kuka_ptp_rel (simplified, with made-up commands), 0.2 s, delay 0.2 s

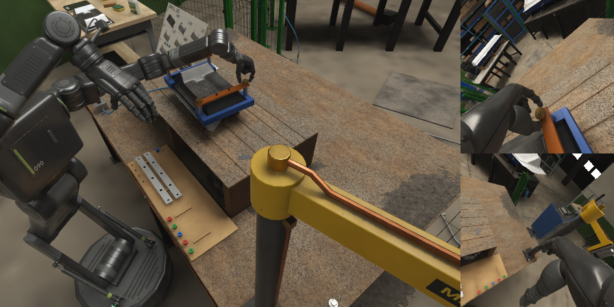R joints 130 3 -80 71 -90 101 -111, 431 71 639, 0 0 -100, 100 0 0, 96, tips 15 -12 123, 21 106 124, 4 106 125, -13 107 122, -28 104 102. L joints 82 59 -53 56 42 -85 42, 545 633 396, -1 0 -100, -58 -81 0, 12, tips 5 -30 125, 24 -68 126, 7 -45 75, -10 -41 67, -22 -40 60. Torso joints 377. Base. Camera 885 -399 1090, -27 63 -73, 94 33 -5

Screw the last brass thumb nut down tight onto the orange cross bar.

L: GRIP(0.0)
L: SET_thumb({thumb_x -0.1, thumb_y -6.8, thumb_z -0.3})
L: SET_index({index_x 1.0, index_y 6.7, index_z -0.3})
